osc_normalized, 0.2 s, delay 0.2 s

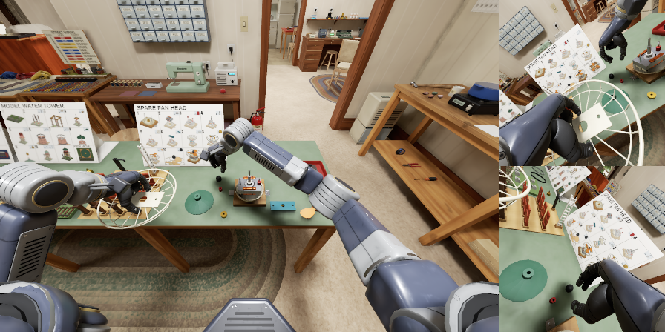R 571 116 139, 0 0 -100, 72 69 0, 26, tips 15 26 124, 23 67 125, 6 68 125, -10 40 66, -21 39 60. L 383 310 194, 0 -6 -100, -100 0 0, 33, tips 15 -14 124, 16 -79 125, 6 -45 63, -10 -42 56, -22 -42 51. Base. Head 0 45. Camera 106 -6 608, 71 0 -70, 0 -100 0

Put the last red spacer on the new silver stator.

[0.000, 0.002, -0.182, 0.001, -0.006, 0.023, 0.45, 0.000, 0.000, 0.000, 0.000, 0.000, 0.000, 0.000, 0.000, 0.000, 0.000, 0.000, 0.000, 0.000, 0.000, 0.000, 0.000, 0.000, 0.000, 0.000, 0.000, 0.000, 0.63, 0.000, 0.000, 0.000, 0.000, 0.000, 0.000, 0.000, 0.000, 0.000, 0.000, 0.000, 0.000, 0.000, 0.000, 0.000, 0.000, 0.000, 0.000, 0.000, 0.000]
